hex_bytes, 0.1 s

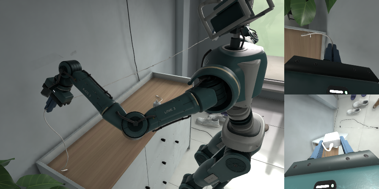R 555 433 1622, -30 88 37, 86 42 -28, 53. L -405 421 668, -63 77 4, -65 -56 51, 3. Base. Camera 809, -4 50 86, 100 8 0

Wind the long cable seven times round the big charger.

8098028038008008009A1800800800800800800F69800800800
